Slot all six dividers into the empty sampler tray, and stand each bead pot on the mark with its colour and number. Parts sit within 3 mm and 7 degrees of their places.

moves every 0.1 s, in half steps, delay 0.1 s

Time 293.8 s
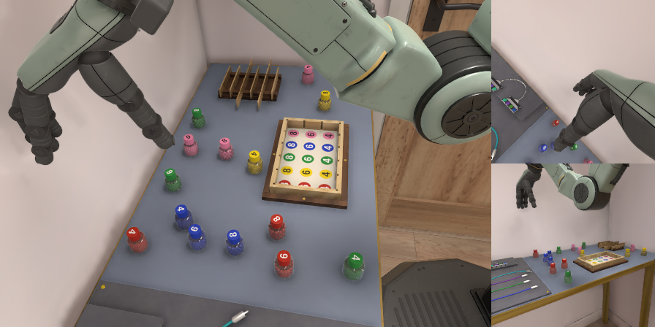C545 R455566328500600500400500494115t519487648i527625649m505626650r484626645e553561336

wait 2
Ri501500500m501500500r500488501
Ri502500500m502500500r500451492
Ri503500500m502500500r502430465
Rm502500500r503440438
Rr504472445
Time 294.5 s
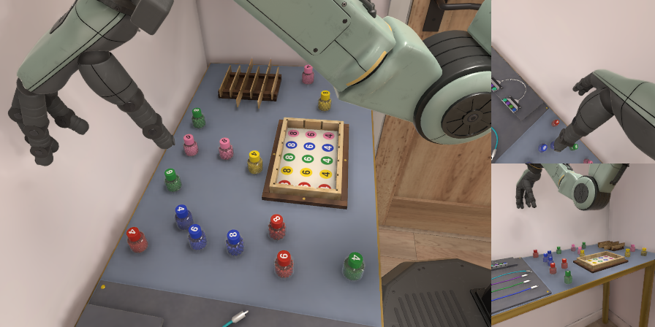C545 R455566328500600500400500494115t519487647i530625649m507626650r485554611e553561336

hold
Rr500500491
Ri500499500
R511510501500498500500t500504501i500494501m500496500
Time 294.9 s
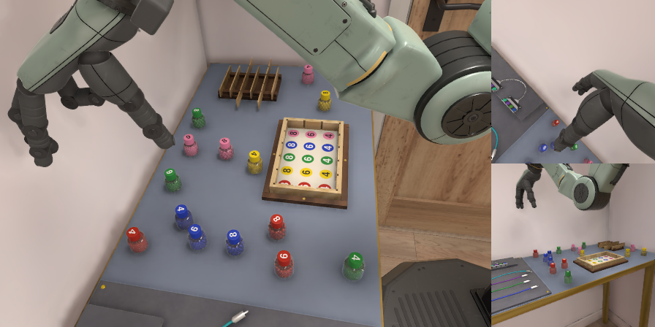C545 R455566328500600500400500494115t519487647i530625649m508626650r487548580e553561336

R527528500500492500500t500507501i500491501m500493500
R544546502500486500500t500510501i500489500m500490500
R559560503500482500500t500510500i500489500m500489500
R568570503500476500500t500510500i500490500m500489500
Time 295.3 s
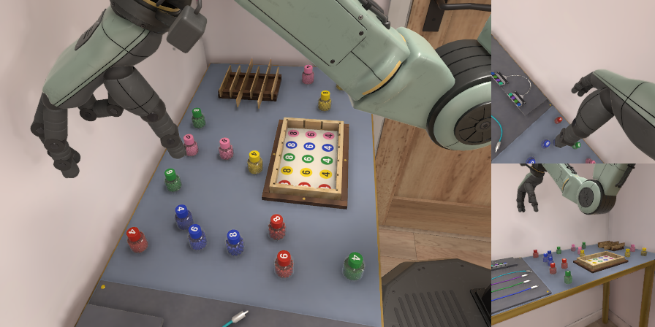C545 R464576328500600500401500485096t520498649i530611650m508615650r487548580e564568338

R572576504500472500500t500510500i500490500m500489500
R574578503499472498500t500511500i500489500m500489500
R574578503499470498500t500511500i500489500m500489500
R574578503500470500500t500511500i500489500m500489500
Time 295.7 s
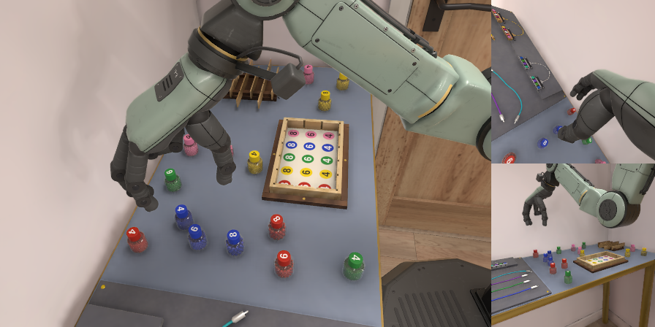C545 R480593329500600500407500463070t520511649i530598650m508601650r487548580e583576340

R574578503500472500500t500510500i500489500m500489500
R571574502499474498500t500510500i500489500m500489500
R565568502499478498500t500509500i500489500m500489500
R553556503499482498500t500509500i500489500m500489500
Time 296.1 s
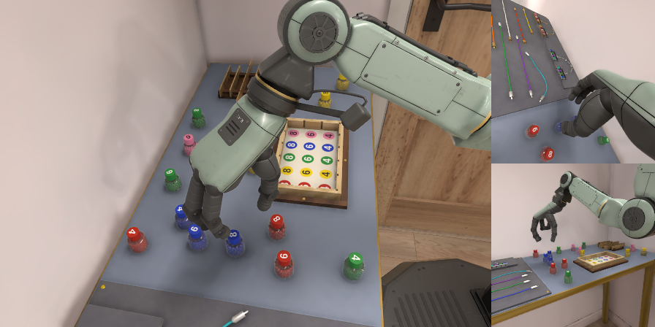C545 R495608329500600500415500447047t520521649i530586650m508589650r487548580e600580340

R540544503499488498500t500510500i500489500m500489500
R525528501500494500500t500510500i500494500m500489500
Rt500511500i500494500m500495500
Rt500510500m500495500
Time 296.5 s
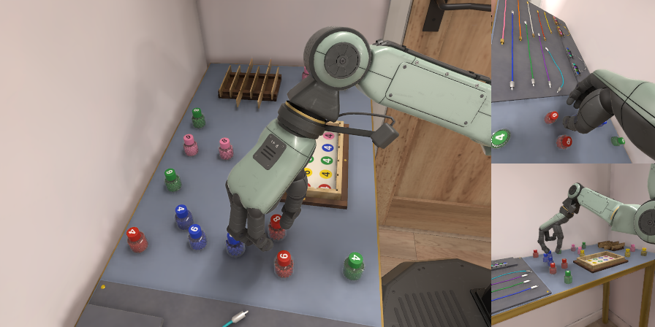C545 R502616330499600500420500440023t520533649i530574650m508575650r487548580e606581339

Rt500502499i500496499m500498499r500500499
R500500500t499500500i500498500m500499500
Rt500502500m500498500 B500500498
Rt500506499i500498499m500498499 B500500491
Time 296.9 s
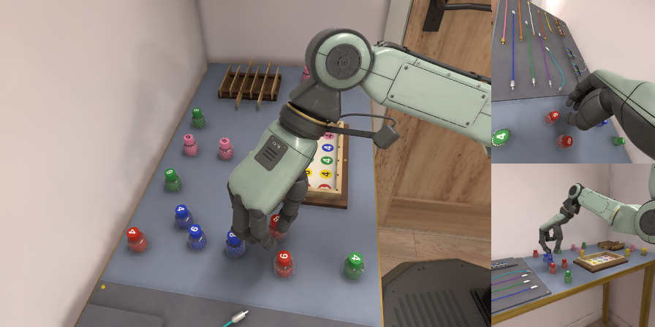C545 R502616330500600500420500440014t519538649i530570650m508573650r487548579e606581339

Rt501514496i499494497m500494497r500500497 B500500482
Rt499500500i500501500m501500500r500500501 B500500473
R499500502t500497501m500501501r500500501 B500500465
Rm500502502 B500500458
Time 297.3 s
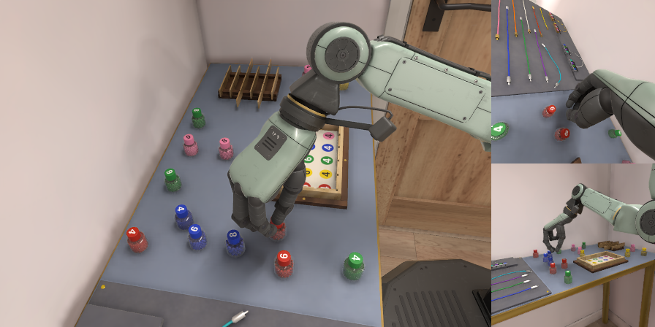C545 R502616338500600500416500445004t520545647i530568649m508569649r487548579e606581341

Rt500498501 B500500452
B500500447
B500500443
R501500502 B500500439
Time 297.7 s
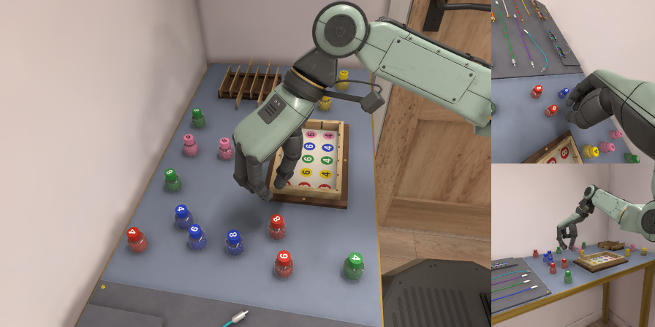C545 R504616362500600500408500461010t519542649i530570650m508571650r487548580e606581346

B500500437
B500500436
B500500436
B500500438
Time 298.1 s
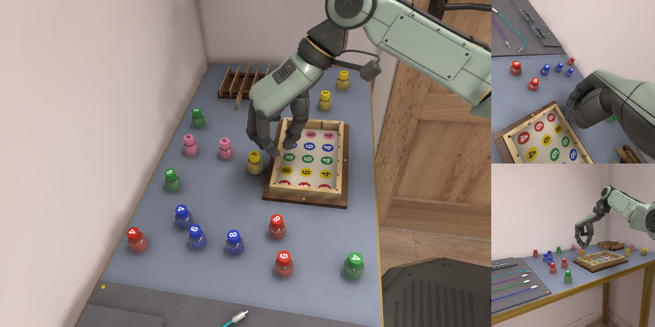C545 R510616384500600500403500478010t519542649i530570650m508571650r487548580e608581351

B500500441
B500500444
B500500449
B500500455
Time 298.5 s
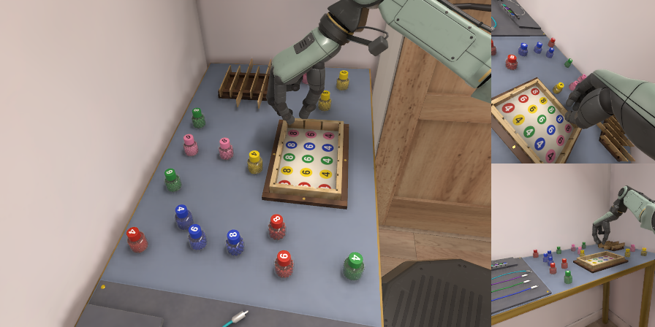C545 R520616406500600500400500496010t519542649i530570650m508571650r487548580e611581355

R499500498 B500500462
B500500470
B500500478
B500500486
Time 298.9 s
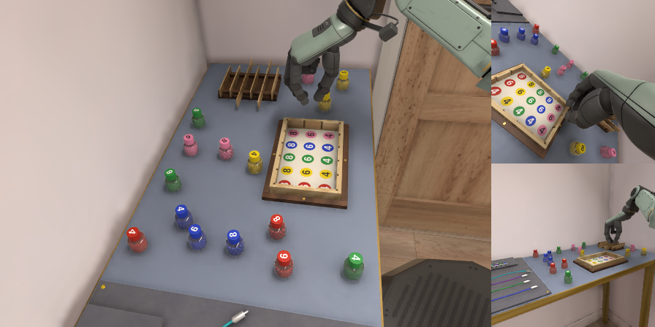C545 R529616418500600500400500507010t519542649i530570650m508571650r487548580e612581357

R499500498
hold
hold
hold
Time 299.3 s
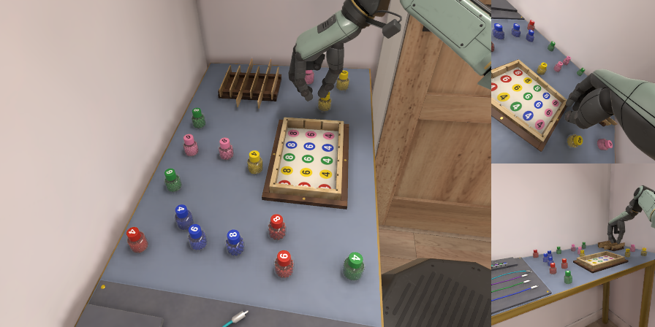C545 R529616419500600500400500508010t519542649i530570650m508571650r487548580e613581357

hold
hold
R499500498 B500500499
R497500497 B500500498
B500500496
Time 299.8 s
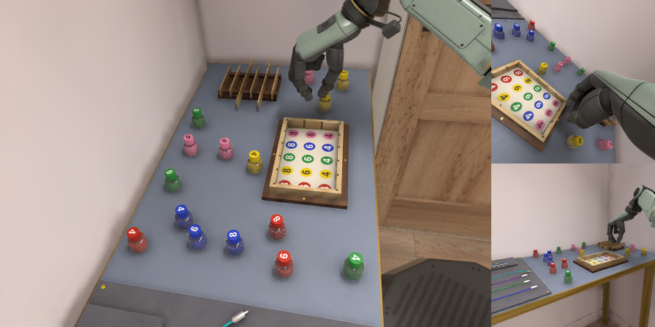C545 R529616419500600500400500509010t519542649i530570650m508571650r487548580e613581357

R497500497500498500500 B500500495
R496500495 B500500494
R496500493500498500500 B500500493
R496500493500498500500 B500500491
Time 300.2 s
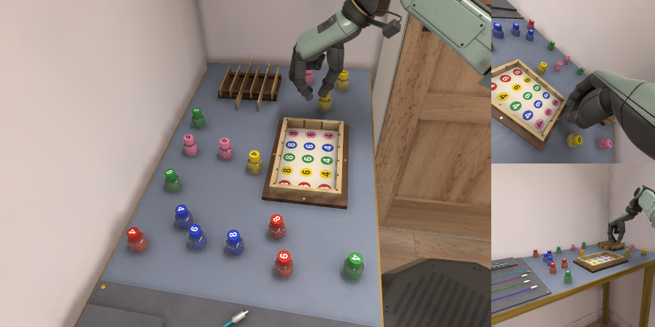C545 R530616420500600500400500509010t519542649i530570650m508571650r487548580e613581357

R493500492500498500500 B500500490
R490500488500496500500 B500500489
R489500484500496500500 B500500488
R487500485500496500500 B500500487
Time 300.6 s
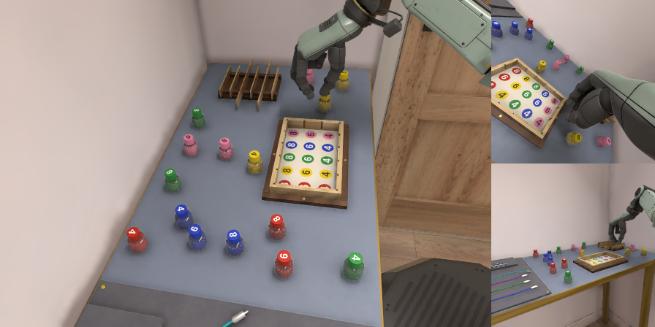C545 R531616421500600501401500510010t519542649i530570650m508571650r487548580e614581358

R487500483500496500500 B500500485
R486498481498494501500 B500500484
R486498481498494501500 B500500484
R484500480500494500500 B500500483
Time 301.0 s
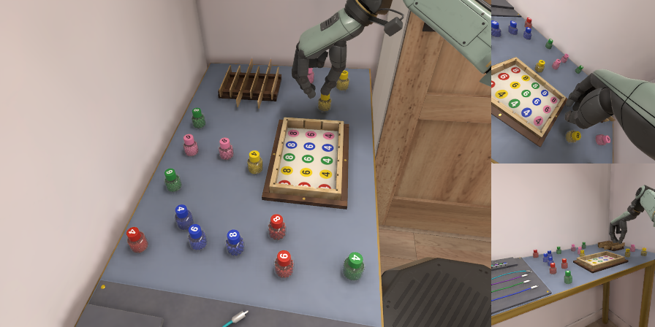C545 R531616422500600500401500511010t519542649i530570650m508571650r487548580e614581359

R481500477500494500500 B500500482
R480500475501494502500 B500500481
R480500475501492502500 B500500480
R480500475500492500500 B500500479
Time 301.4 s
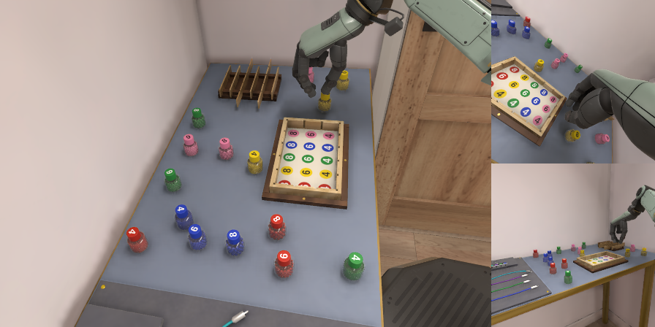C545 R532616422500600501401500511010t519542649i530570650m508571650r487548580e615581359

R479500473500492500500 B500500479
R477500471500492500500 B500500478
R476500469498492501500 B500500477
R476500469498492501500 B500500477
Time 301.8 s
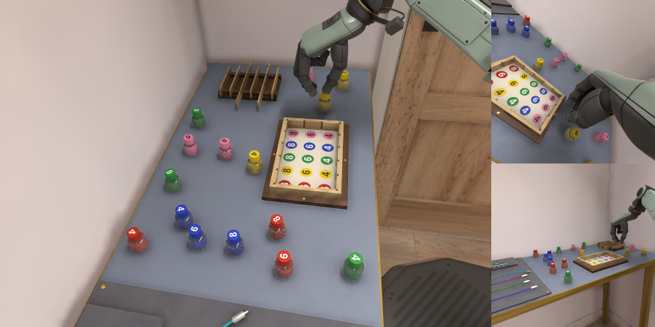C545 R532616423500600500401500512010t519542649i530570650m508571650r487548580e616581360

R476500469500492500500 B500500477
R474500468500490500500 B500500477
R473500466501490502500 B500500476
R473500466501492502500 B500500476
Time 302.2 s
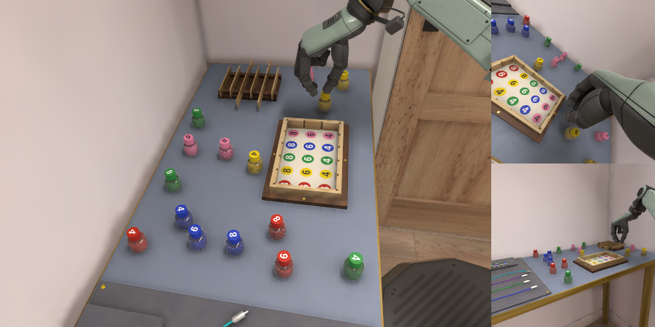C545 R532616423500600501401500512010t519542649i530570650m508571650r487548580e617581361

R474500468498492501500 B500500476
R473500466498490501500 B500500476
R473500466500490500500 B500500476
R473500466500490500500 B500500476
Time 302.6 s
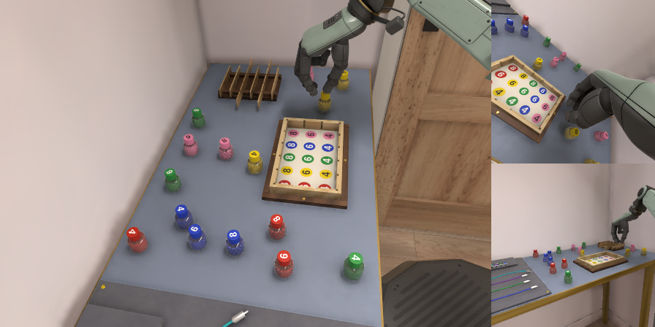C545 R533616423500600501401500513010t519542649i530570650m508571650r487548580e618581362

R473498466498490501500 B500500476
R473498466498490501500 B500500476
R473500466501490502500 B500500477
R474500468501490502500 B500500477
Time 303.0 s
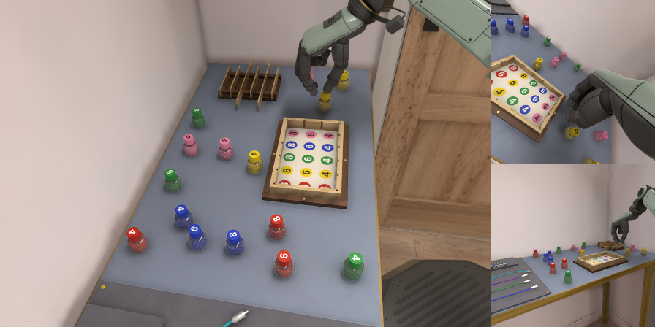C545 R533616423500600501401500512010t519542649i530570650m508571650r487548580e619581363

R474500468500492500500 B500500478
R474500468498492501500 B500500478
R474500468498490501500 B500500479
R476500469500492500500 B500500479
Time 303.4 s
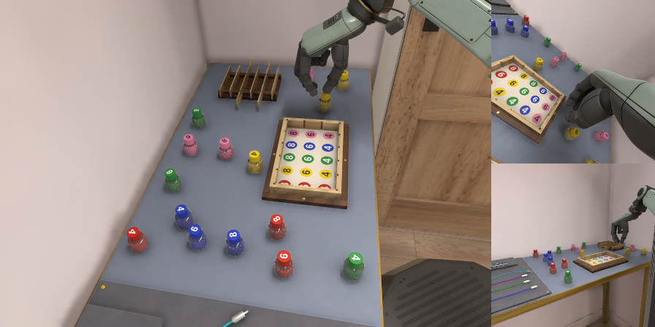C545 R532616423500600500401500512010t519542649i530570650m508571650r487548580e620581364

R477500471500492500500 B500500480
R477498471500492500500 B500500481
R477498471501492502500 B500500482
R479500473499492502500 B500500483
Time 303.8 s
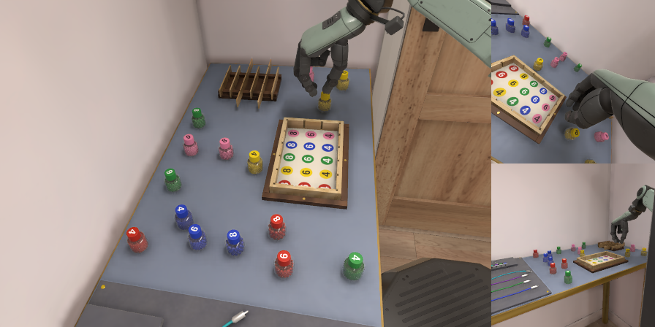C545 R532616423500600501401500512010t519542649i530570650m508571650r487548580e621581364

R480500475498492501500 B500500484
R481500477500494500500 B500500485
R481500478500494500500 B500500486
R483500478500494500500 B500500487
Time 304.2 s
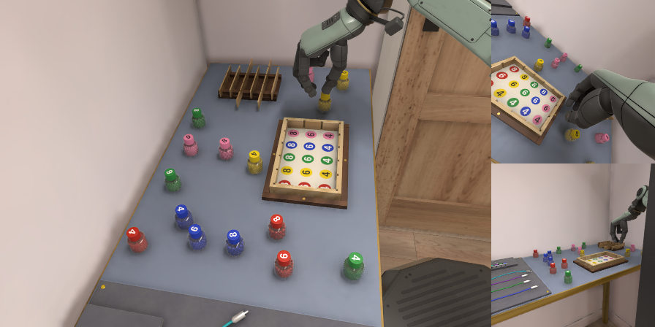C545 R532616422500600501401500511010t519542649i530570650m508571650r487548580e621580365

R486500479500494500500 B500500488
R486500481500494500500 B500500489
R487500483498496501500 B500500491
R487500485498496501500 B500500492
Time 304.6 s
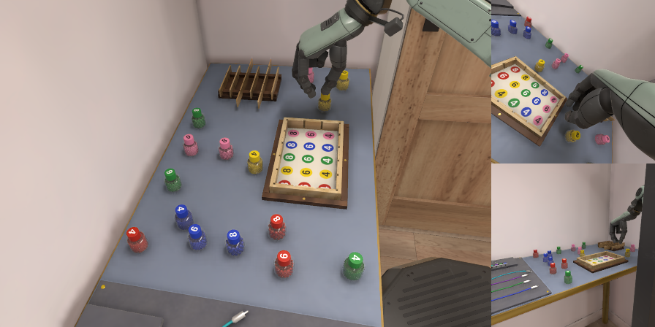C545 R531616421500600500401500511010t519542649i530570650m508571650r487548580e621580365

R490500486500496500500 B500500493
R490500488500496500500 B500500494
R493500490 B500500496
R493500492501498502500 B500500497
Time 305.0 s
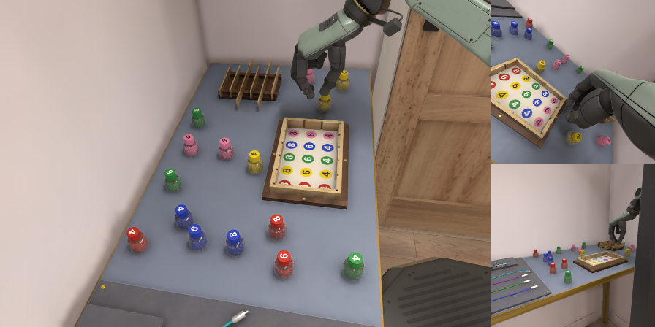C545 R530616421500600500401500510010t519542649i530570650m508571650r487548580e621580365

R496500493
R495500491500498500500
R495500489 B501500500
R497500488500498500500 B503500500
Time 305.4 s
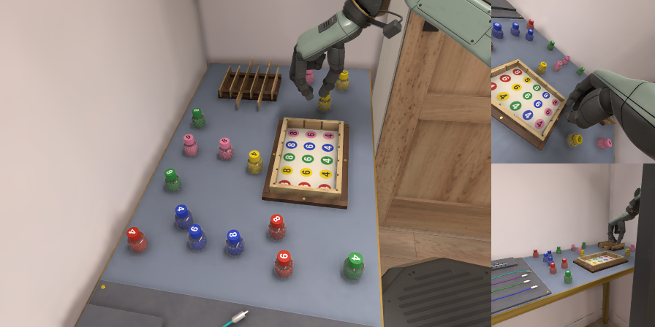C545 R529616419500600501400500509010t519542649i530570650m508571650r487548580e622580365

R501500489 B505500500
R505500488 B507500500
R506500484 B509500500
R505500480 B511500500
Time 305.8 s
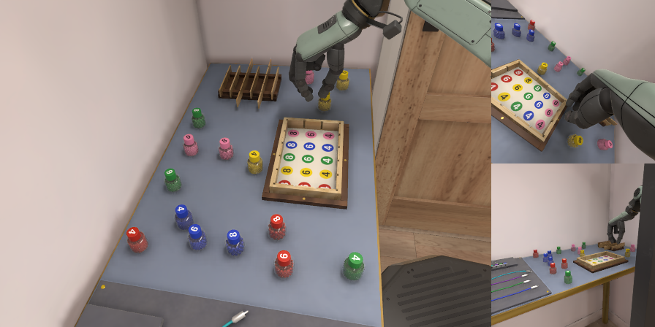C545 R529616419500600501400499508010t519542649i530570650m508571650r487548580e623581366

R504500478 B512500501
R505500476 B512500501
R507500473 B513500500
R508500471 B515500500
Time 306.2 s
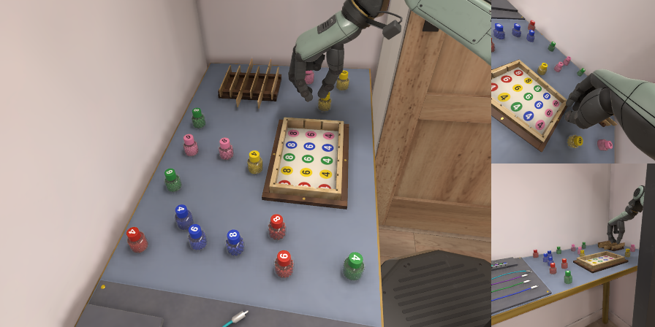C545 R529616418500600501400500508010t519542649i530570650m508571650r487548580e625581368

R506500471 B515500500
R506500471 B515500500
R507500469 B516500500
R507500467 B516500500
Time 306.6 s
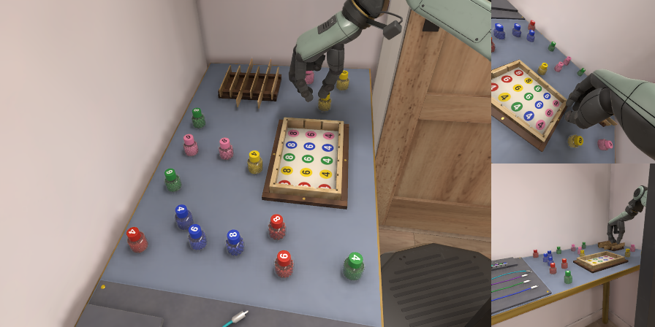C545 R529616418500600501400500508010t519542649i530570650m508571650r487548580e628581372

R507500469 B515500500
R506500471 B515500500
R507500473 B514500500
R507500473 B513500500
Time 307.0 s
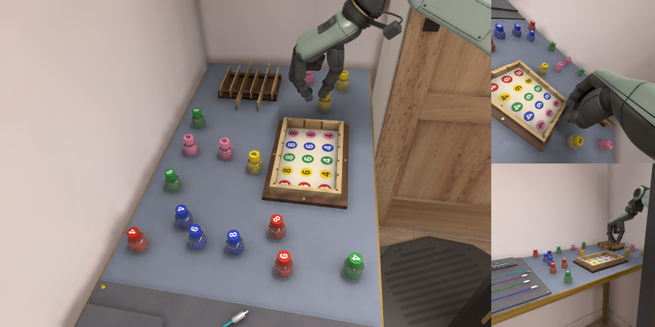C545 R529616418500600501400500508010t519542649i530570650m508571650r487548580e631581376

R505500476 B512500500
R505500480 B511500500
R505500482 B509500500
R504500484 B508500500
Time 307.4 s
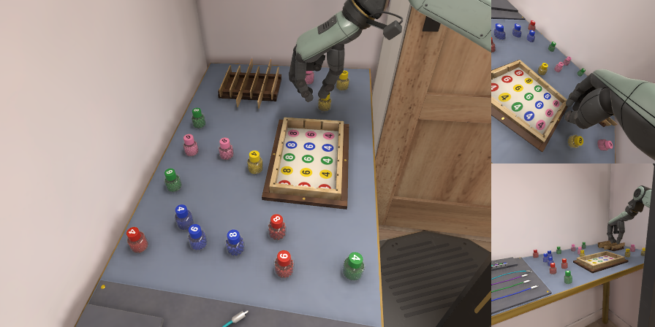C545 R529616418500600501400500508010t519542649i530570650m508571650r487548580e633580379

R502500487 B506500500
R502500491 B504500500
R501500496 B502500500
hold
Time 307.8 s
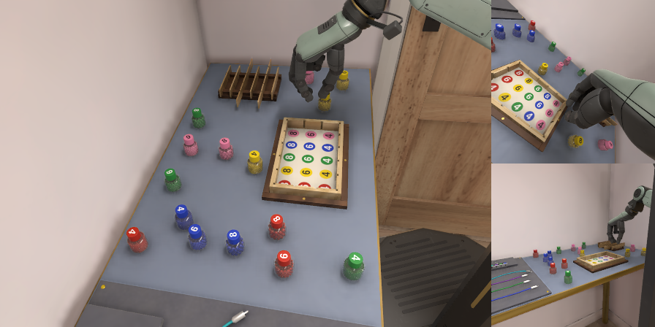C545 R529616418500600501400500508010t519542649i530570650m508571650r487548580e634580381

hold
R500496500
R500486500e500486500
R500470500e500468500
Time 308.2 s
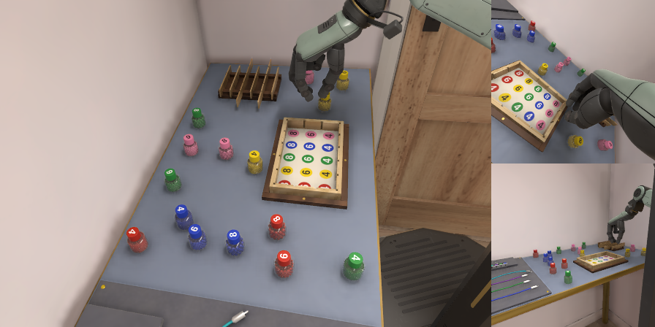C545 R529615418500600501400500508010t519542649i530570650m508571650r487548580e633579381

R500458500e500458500
R500452500e498458501
R500456500e500460500
R500466500e502460499
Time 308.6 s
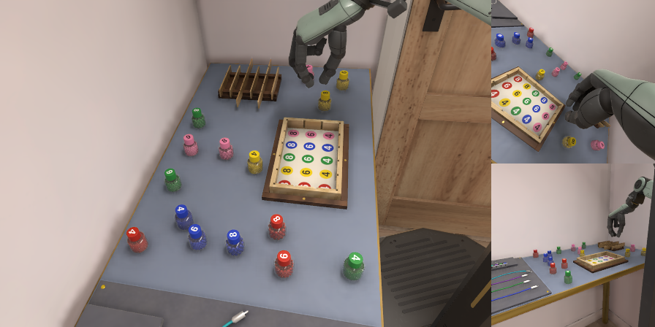C545 R529604418500600501400500508010t519542649i530570650m508571650r487548580e633570381

R500482500e502472499
hold
hold
hold
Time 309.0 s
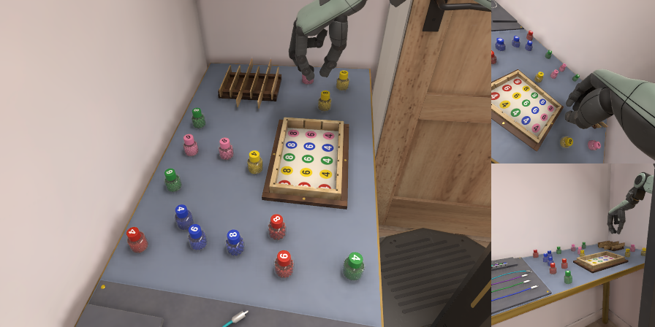C545 R529602418500600501400500508010t519542649i530570650m508571650r487548580e634566381

hold
R501500502500504500500
R503498503500506500500
R502498501500504500500
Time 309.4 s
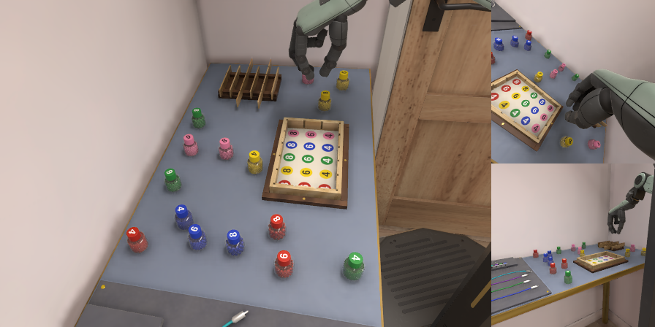C545 R530602419500600501401500511010t519542649i530570650m508571650r487548580e634566381

hold
hold
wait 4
R489508520500502500500
R476516540
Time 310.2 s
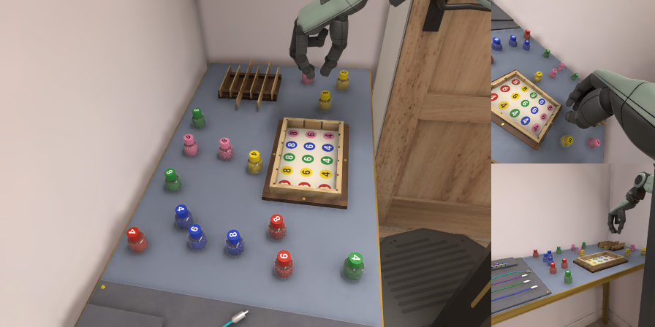C545 R529602419500600501401500511010t519542649i530570650m508571650r487548580e633566381

R465522558499502502500
R456528569499504504500
R452532579502506506500
R452532583502506506500
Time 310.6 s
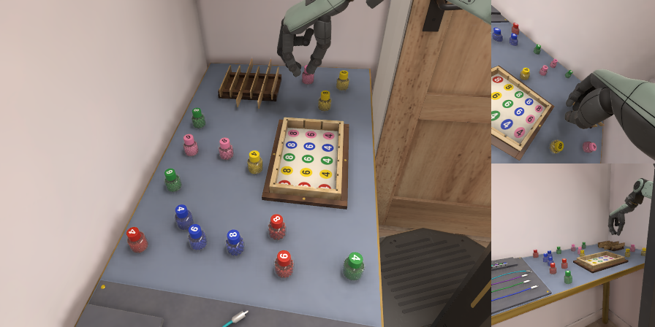C545 R519609435497600500401497515010t519542649i530571650m508571650r487548580e622567388

R450532584502506506500
R449532582502506508500
R454530578504506505500
R460526568503504503500
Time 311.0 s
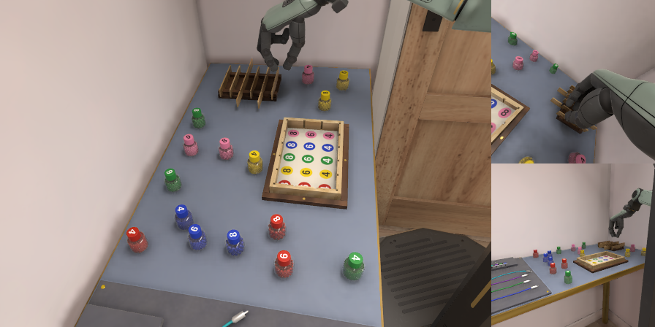C545 R510616451494600500402494518010t519542649i530571650m508571650r487548580e609566398

R468520553501502504500
R476514538501502504500
R487508520
hold
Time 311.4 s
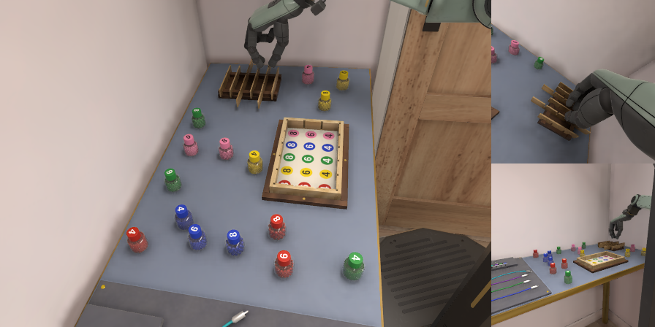C545 R503620462492600501402492520010t519542649i530571650m508571650r487548580e603564404

hold
hold
R500500500
hold
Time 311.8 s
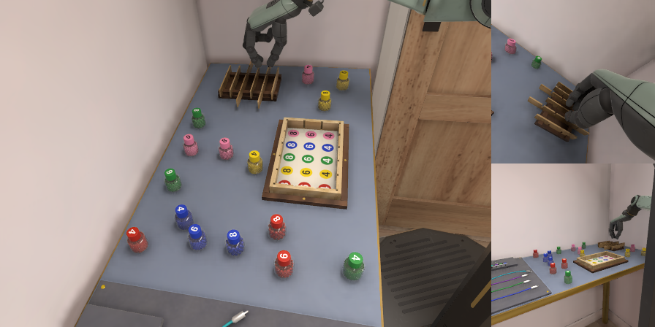C545 R503620462492600501402492520010t519542649i530571650m508571650r487548580e603564404

hold
R501510502
R501520502
R501526502
R499528502
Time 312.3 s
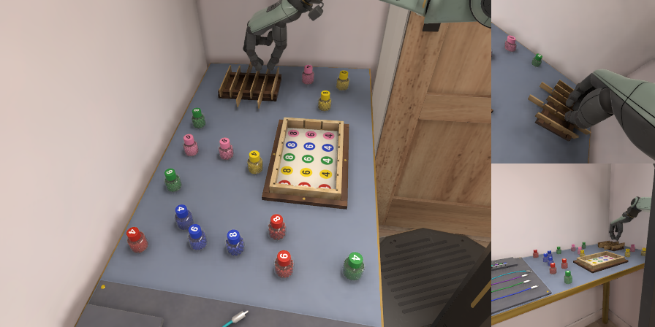C545 R503624463492600501402492520010t519542649i530571650m508571650r487548580e603564404

R499530502
R500528500
R500524500
R500520500
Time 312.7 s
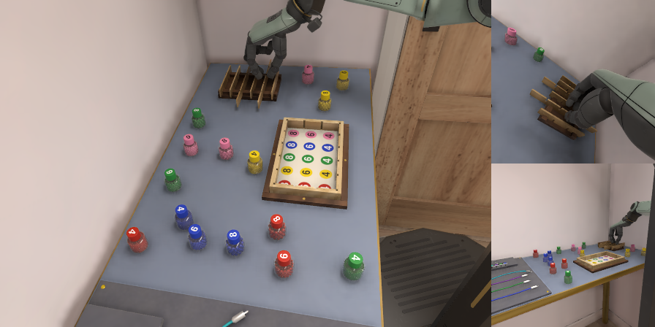C545 R503631463492600501402492520010t519542649i530571650m508571650r487548580e602563405

R500518500
R500514500
R500508500
hold
